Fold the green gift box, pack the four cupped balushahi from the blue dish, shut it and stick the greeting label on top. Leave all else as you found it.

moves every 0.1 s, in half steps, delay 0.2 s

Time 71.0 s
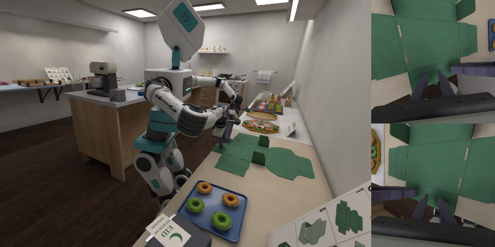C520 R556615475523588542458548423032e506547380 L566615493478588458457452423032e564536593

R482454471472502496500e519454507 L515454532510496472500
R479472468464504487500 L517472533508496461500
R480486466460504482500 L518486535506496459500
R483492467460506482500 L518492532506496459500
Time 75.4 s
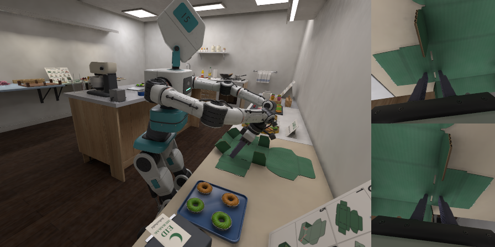C520 R565617450461590521452500412034e526546399 L592617500462590521452500412034e567540538

hold
R515492492496500493500e499500499 L509474495495500491512e509466522
R529484484491500484500e502476496 L516448491490500482500
R532482482488500481500 L518434490488500478500
R536480481488500478500 L516436491487504480530
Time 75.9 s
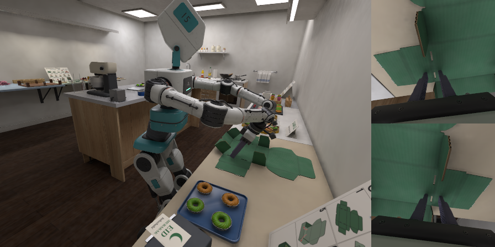C520 R566616449464591520452500412034e526546398 L593615499464591519452500412034e567537540

R555478469486500472500 L510438496484522482500
R577474457482500468500 L501444501482542484516
R589478452482500471500 L493458507484552488500
R587488453487500477500 L487470509485558492514e498472548
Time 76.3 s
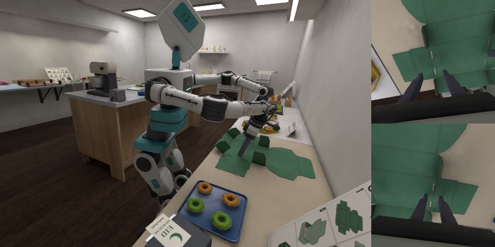C520 R576612444480597511452500412034e526539397 L596601498480597512446499416064e569524552

R555496469494500487500 L487480509487560495500
L487484509490558495510
L488490508492558494500
L491494508492560494509
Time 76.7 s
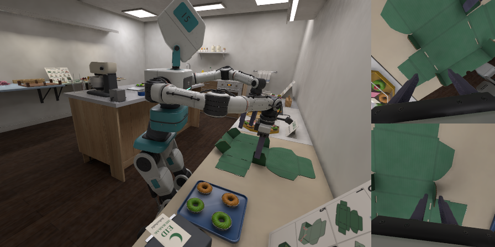C520 R592608435496600502452500412034e528536399 L594593499492599506416496446094e569518563

L493500504493560495500e498498521
L494504503496560496507e498498515
L496504501497560494500
L496504501496560493507
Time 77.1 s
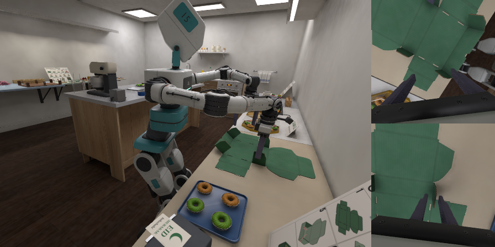C520 R592608435497600502452500412034e528537399 L592592501498600502401498489113e568518570

L497506503495560494500
L497504503495554494500
L499504501499534496500
hold
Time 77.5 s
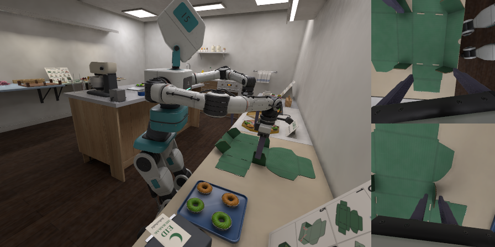C520 R592608435497600502452500412034e528537399 L591593501503600499406504535127e568519574

hold
hold
R500500500500500500466
hold
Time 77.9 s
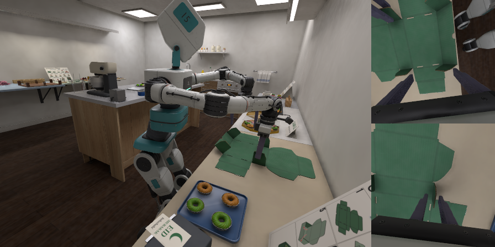C520 R592609435497600502452500412034e528537399 L591593501505600498413506548127e568520575

hold
hold
hold
hold
hold
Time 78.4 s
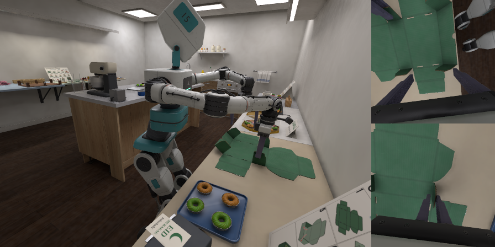C520 R592609435497600502452500412007e528537399 L591593501505600498412506548127e568520575

hold
R500500500499500499500
R499498501493500490500
R494498503488500481500
R493498504487500477500
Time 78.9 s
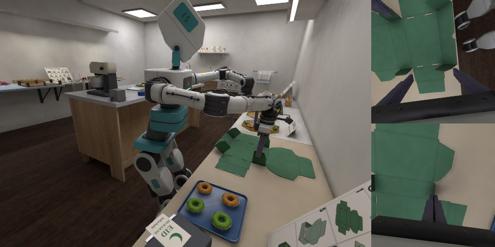C520 R592608435498600501452500412002e528536399 L591593501505600498412506548127e568520575

R493498504487500477500e480486475
R488498505482500468500e477482475
R484498506477500459500 Le499496501
R480500510474498453500
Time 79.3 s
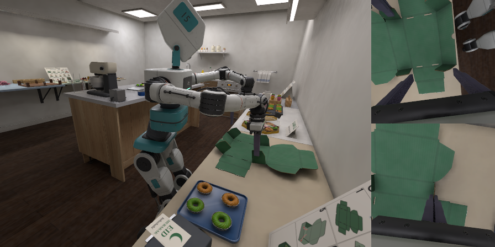C520 R590607436516598491452500412002e524534394 L591593501505600498412506548127e568520575

R478500512475498455500
R478502512472500455500
R480504513472500455500 L500500500
R480506513474498453500
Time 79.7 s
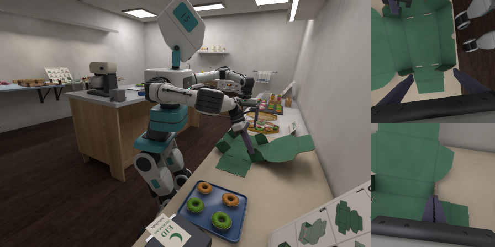C520 R586607438549583474452500412002e520533390 L591593501505600498412506548127e568519575

R481506512475498458500
R488504508484500474500
R497502503493500490500
hold
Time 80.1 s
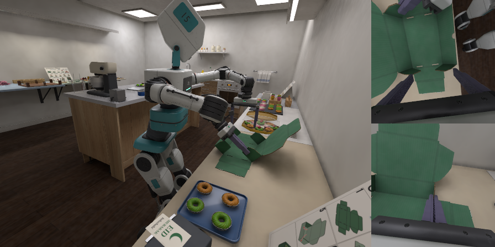C520 R582608441572558462453500412002e525540396 L591593501505600498412506548127e568519575

hold
L504518496
L510536493
L512536492500498503500
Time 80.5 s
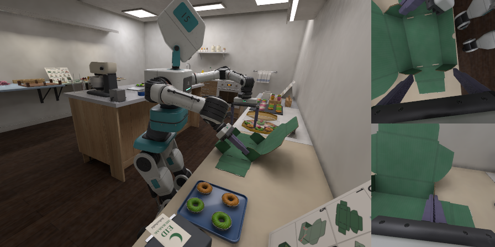C520 R581608441573556461453500412002e526542398 L591594501505600498412506548127e568519575

L512526492
L516514491501500504500
L525514486503502503500
L531516483501500501500
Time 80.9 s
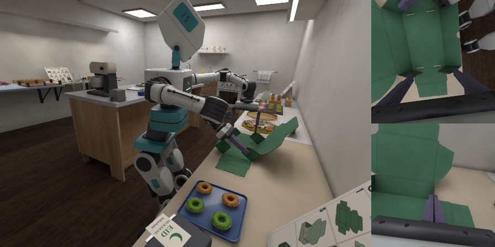C520 R581608441573556461453500412002e526542398 L593599500503600498412503547128e569523573

L528518486500500500500
L517518492
L509518498
hold
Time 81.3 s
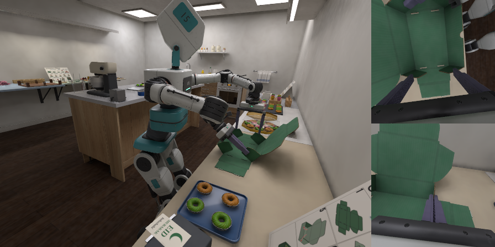C520 R581608441572557461452500412002e526542397 L598600497499600500412499548127e570525566

hold
R501500501499500499534 L501514501500502497500
R501500501501500501500 L501514501500504500494
R496506504509500516500 L503516500499504499500
R488510508517498531500e484478479 L500518500499502499479
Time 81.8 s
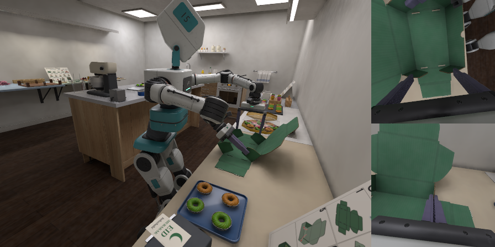C520 R581608441572556461452500412002e526542398 L599600496499600500412499548127e570525565

R484510509521500538500e483472475 L497520503e500500503
R484510509522500539500e480476475 L497520503500500500475
R484510509523500541500e481484479 L497522503
R484510509523500541500e485484484 L498522504503500500479
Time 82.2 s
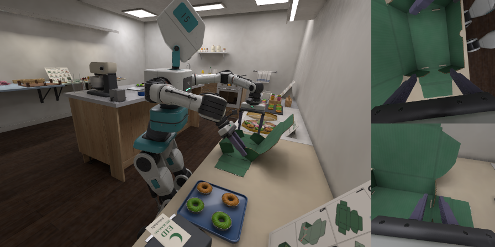C520 R579609442560573467452500412036e524538394 L599600496500600499413501549107e570525565

R482508510523500541500 L498526504503500500500
R482508510522502539500 L500524503499500499481
R481510512522502539500 L500528503497500497500
R481512512522500539500 L500524503496500493483
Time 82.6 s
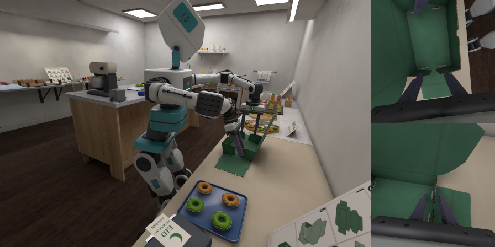C520 R575611444534592481452500412036e520535390 L599602496501600500413501549066e570525565

R482520510521500535500
R485528508516500526500
R493536504508500515500
R499536501
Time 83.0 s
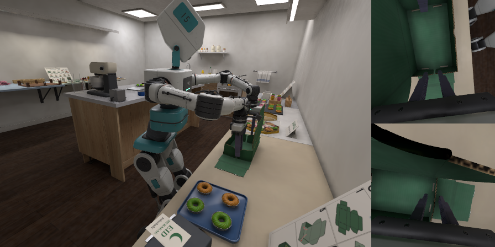C520 R571614446507600497451500413036e520537390 L599604496505600497413506549032e570526568

R501524499
hold
L499514501
hold
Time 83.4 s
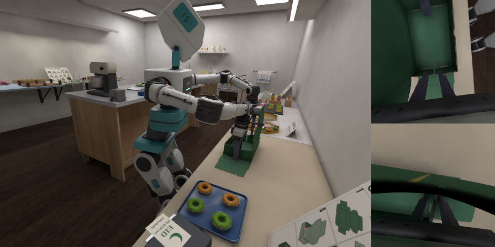C520 R570619447500600500451500413036e521541391 L599604496505600497413506549032e570526568

R501510499500500500464
hold
hold
hold
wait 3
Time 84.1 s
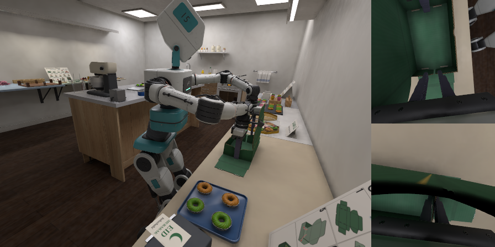C520 R570619447500600500451500413003e521540392 L599604496505600497413506549031e570526568

hold
L501480507501496501500
L505452514501486501493
L516454529499468501500
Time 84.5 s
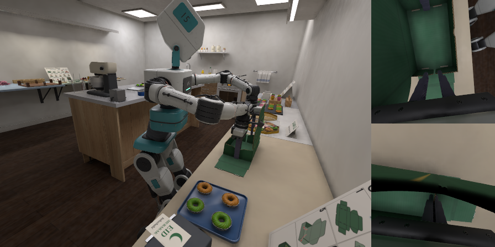C520 R570619447500600500451500413003e521541391 L599604496505600497413506549031e570526568

L522480545500452503486
L527496551501444504500e494492529
L527498551501442504479e494490527
L526498549500442503500e494494527
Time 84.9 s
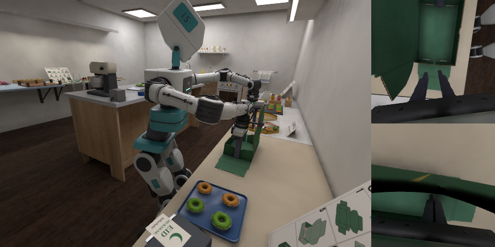C520 R570619447500600500451500413003e521541391 L603597504504600498403504523026e569523572

L526500549500444503497e494498527
L526502549500444503500
L526506547500444503495
L525516545500444503500
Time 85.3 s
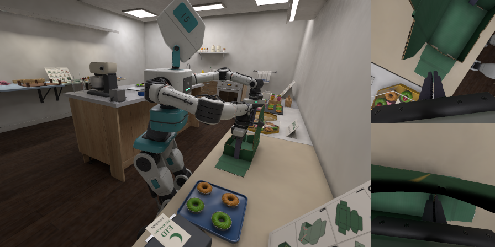C520 R570619447500600500451500413003e521541391 L608596515502600499402502480005e567521578

L525526542500444503500
L526540538500444503500
L527552535501444501500e500516506
L527558532500444500500
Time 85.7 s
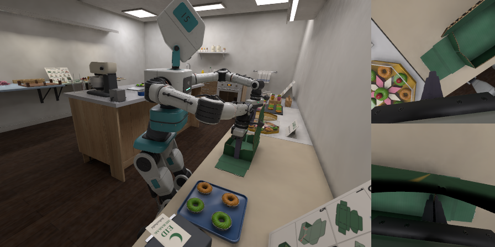C520 R570619447500600500451500413003e521540391 L613600525500600499419500441000e566523583

L523556528500448500500
L515538519500468500500
hold
L501500499501498499500
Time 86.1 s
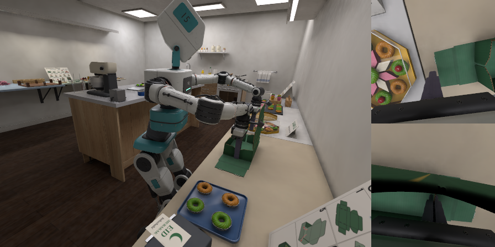C520 R570619447500600500451500413003e521541391 L618612532500600500449500414000e567528584

hold
hold
L499520501
L497536503
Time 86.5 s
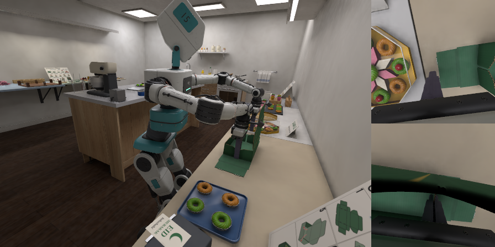C520 R570619447500600500451500413003e521541391 L618613532500600500451500413000e567529584

L497538503
L499526499499500501500
L496516490
L492506483
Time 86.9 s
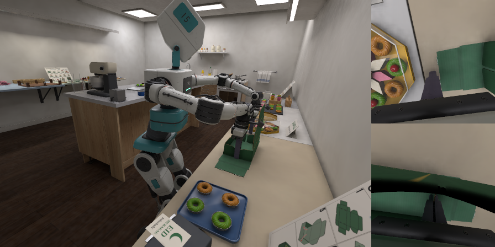C520 R570619447500600500451500413003e521541391 L618619532500600500451500413000e567532584

L488502478
L491502481
L496498487497500503500
L495492486491500505500
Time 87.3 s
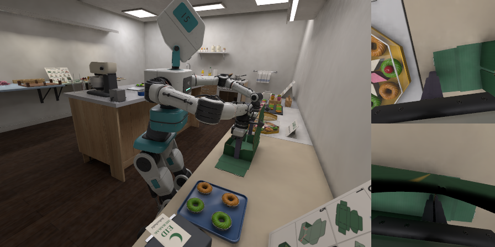C520 R570619447500600500451500413003e521541391 L616620530500600500451500413000e567533583

L492482485481502509500e495496518
L492474485472502514500
L492470483466500520500
L490472477462500524500
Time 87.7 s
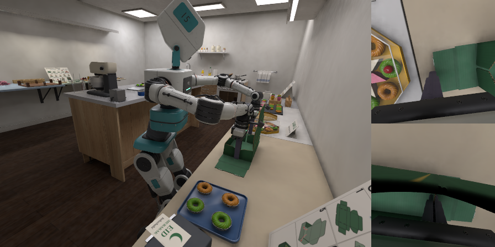C520 R570619447500600500451500413003e521540391 L616617529496600492451491413000e567532585

L484472471461500522500
L482476465462500521500
L478498461472502517500
L478524461484502512500
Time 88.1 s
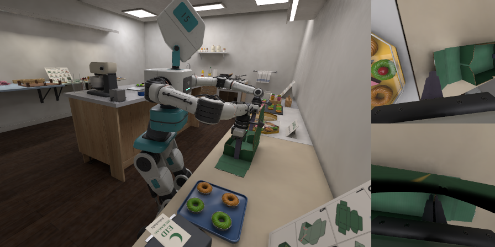C520 R570619447500600500451500413003e521540391 L614611526482593467455462419000e565536590

L480534466490500507500
L483530469493500504500
L486504475
L490474480e501484501
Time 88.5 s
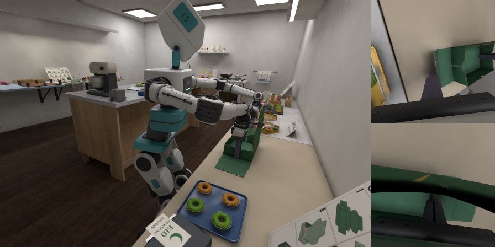C520 R570619447500600500451500413003e521540391 L610615519475587456457450425000e565542589

L488458478496500501500e503478503
L483454469491500505525e501484501
L482462468
L483476469499502501540
